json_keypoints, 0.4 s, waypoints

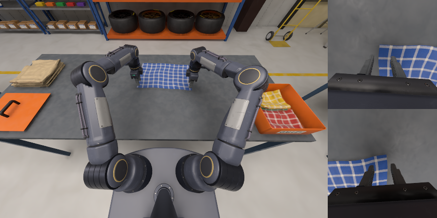R 615 -191 877, 0 -1 -100, -100 6 0, 40. L 637 184 877, -1 0 -100, 100 -6 -1, 41. Base. Head 0 58. Camera 43 0 1451, 53 0 -85, 0 -100 0
{"right": {"points": [614.6, -190.7, 996.6, 644.9, -193.1, 876.6, 584.5, -189.8, 876.6]}, "left": {"points": [637.8, 184.2, 997.2, 667.5, 182.2, 877.0, 606.9, 185.7, 877.3]}, "base": [0.0, 0.0, 0.000], "head": [-0.001, 1.012]}

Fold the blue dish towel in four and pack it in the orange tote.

{"right": {"points": [616.9, -193.2, 952.9, 646.9, -194.2, 832.8, 586.5, -191.4, 832.9]}, "left": {"points": [641.9, 188.5, 953.0, 673.2, 186.8, 833.3, 612.5, 189.5, 832.8]}, "base": [0.0, 0.1, 0.000], "head": [0.000, 1.011]}
